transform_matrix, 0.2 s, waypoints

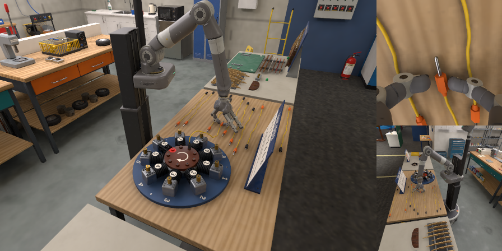R 512 -63 845, 3 -2 -100, 86 -51 4, 24, tips 0 -25 158, 30 124 157, 0 23 160, -30 125 157. Base. Camera 525 -1292 1644, -16 82 -56, 98 18 0
matrix: 0.514 0.857 0.032 0.512 0.858 -0.514 -0.017 -0.063 0.002 0.037 -0.999 0.845; gripper: 0.024; thumb: 0.000 -0.025 0.158; index: 0.030 0.124 0.157; middle: 0.000 0.023 0.160; ring: -0.030 0.125 0.157
base: 0.000 0.000 0.000

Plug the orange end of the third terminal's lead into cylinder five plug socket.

matrix: 0.514 0.857 0.033 0.513 0.858 -0.514 -0.017 -0.063 0.002 0.037 -0.999 0.845; gripper: 0.018; thumb: 0.000 -0.020 0.158; middle: 0.000 0.018 0.160
